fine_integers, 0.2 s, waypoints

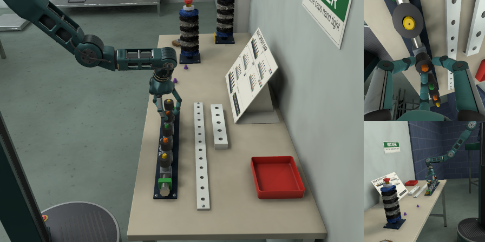R 527 -118 113, 8 -20 -98, 35 -91 22, 40, tips 0 -29 152, 24 14 152, -24 14 152. Base. Camera 143 -1209 895, 31 75 -58, 92 -40 -3
52700,-11847,11264,28787,5261,557,3964,0,-2922,15176,2391,1380,15179,-2384,1377,15220,0,0,0

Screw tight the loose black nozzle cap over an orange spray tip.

52731,-11734,10935,23637,17935,1913,3961,0,-2904,15174,2277,1357,15206,-2401,1370,15215,53,0,-1
